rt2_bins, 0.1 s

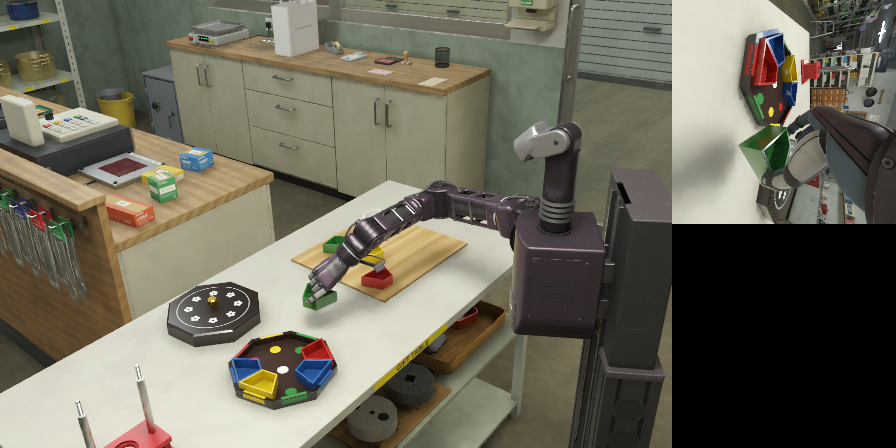R 581 -117 102, 59 -25 -77, 34 94 -4, 36, tips 12 6 105, 13 72 105, 5 37 53, -8 36 47, -18 35 43. Base. Camera 220 1241 1013, 19 -87 -46, -98 -19 -5

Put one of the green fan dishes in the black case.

0 131 143 127 127 128 130 189 128 128 128 128 128 128 128 128 128 128 128 128 128 128 128 128 128 128
